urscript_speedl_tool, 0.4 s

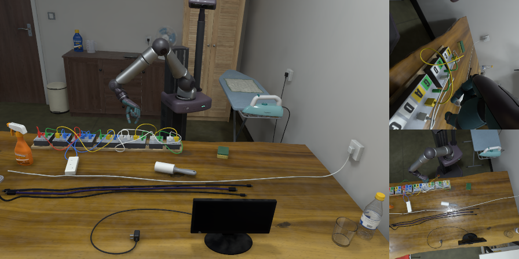R -309 737 1579, 2 84 -54, 100 1 5, 9, tips 15 29 125, 16 64 125, 6 44 74, -10 40 66, -21 39 59. Base. Camera 1647, 3 43 90, 100 -7 0

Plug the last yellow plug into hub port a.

speedl(in_tool([-0.083, 0.082, -0.110, -0.28, 0.01, -0.69]), a=5)
rq_move(101)
set_thumb([0.000, -0.058, 0.000])
set_index([0.001, 0.060, 0.000])
set_middle([0.000, 0.000, 0.000])
set_ring([0.000, 0.000, 0.000])
set_little([0.000, 0.000, 0.000])
set_base([0.000, 0.000, 0.000])
